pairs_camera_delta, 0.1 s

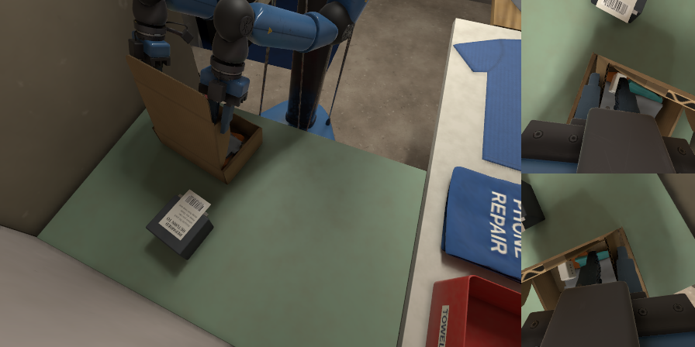R -284 -226 678, -23 75 62, -68 -59 45, 24. L -100 -116 614, -23 74 63, -92 -38 11, 23. Base. Camera 702, -2 -47 -88

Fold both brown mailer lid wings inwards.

R: position x=-3 y=-4 z=+3 rotation rx=+1.5 ry=-4.9 rz=-4.2 grip=-1 | L: position x=+6 y=+2 z=-1 rotation rx=-1.5 ry=+5.0 rz=+4.2 grip=-1 | base forward=+0 left=+0 turn_left=+0.0
